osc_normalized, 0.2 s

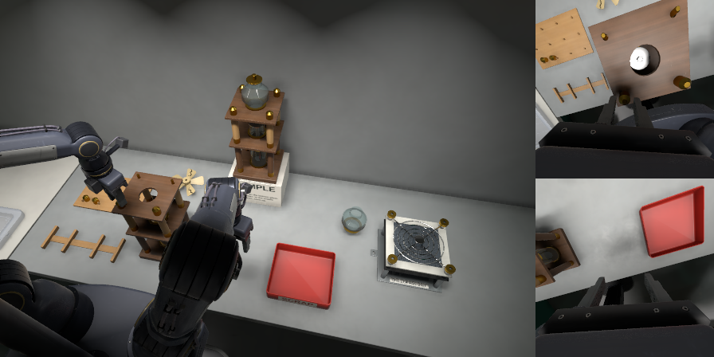R 328 -259 1051, 0 0 -100, -21 -98 0, 70. L 362 79 1119, 0 0 -100, -38 -93 0, 30. Base. Camera -116 -468 1887, 63 15 -77, 21 -98 -2

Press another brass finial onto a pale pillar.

[0.000, 0.000, 0.000, 0.000, 0.000, 0.000, -0.27, 0.002, 0.002, 0.010, 0.000, 0.000, 0.000, 0.45, 0.000, 0.000, 0.000]
